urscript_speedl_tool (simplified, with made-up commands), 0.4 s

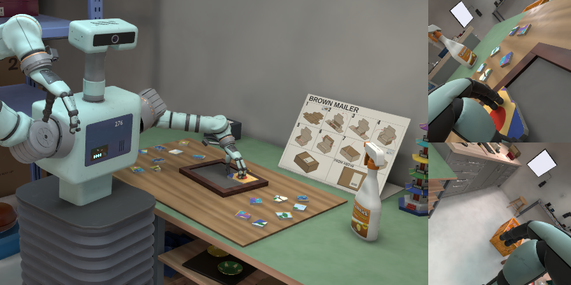R -309 368 1179, 0 100 0, 79 0 -61, 81, tips 13 -10 103, 18 89 104, 3 90 105. L 120 833 2092, 8 99 -11, -64 13 76, 57, tips 13 -5 105, 18 -74 106, 4 -74 105. Base. Camera 874, 2 32 95, 100 -5 0

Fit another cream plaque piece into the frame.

right: speedl(in_tool([0.000, 0.000, 0.000, 0.00, 0.00, 0.00]), a=5)
right: rq_move(0)
right: set_thumb([0.000, 0.000, 0.000])
right: set_index([0.000, 0.000, 0.000])
right: set_middle([0.000, 0.000, 0.000])
left: speedl(in_tool([0.000, 0.002, -0.030, -0.03, 0.00, 0.00]), a=5)
left: rq_move(75)
left: set_thumb([0.000, 0.000, 0.000])
left: set_index([0.000, 0.000, 0.000])
left: set_middle([0.000, 0.000, 0.000])
set_base([0.000, 0.000, 0.000])
